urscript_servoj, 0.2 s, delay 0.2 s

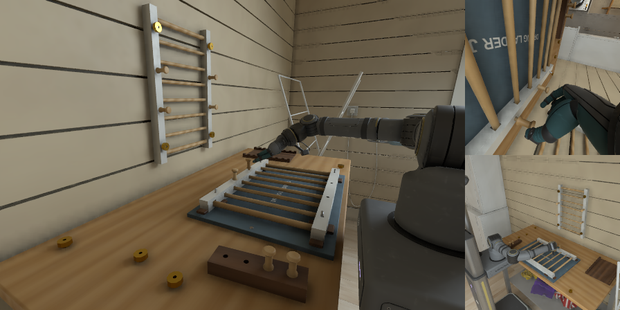R joints 99 94 89 85 -38 55 -139, 498 -280 94, 81 -8 -58, 9 100 -2, 30, tips 13 10 105, 13 69 105, 5 37 62. Torso joints 575. Base. Camera 216 474 309, 45 -86 -24, -89 -46 0
servoj([1.7356, 1.6439, 1.5455, 1.4904, -0.6570, 0.9679, -2.4235])
rq_move(161)
set_thumb([0.013, 0.010, 0.105])
set_index([0.013, 0.069, 0.105])
set_middle([0.005, 0.037, 0.062])
set_torso([0.575])
set_base([0.000, 0.000, 0.0000])

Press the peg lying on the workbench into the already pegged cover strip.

servoj([1.7332, 1.6446, 1.5455, 1.4887, -0.6567, 0.9681, -2.4237])
rq_move(102)
set_thumb([0.013, -0.002, 0.105])
set_index([0.017, 0.082, 0.106])
set_middle([0.004, 0.049, 0.092])
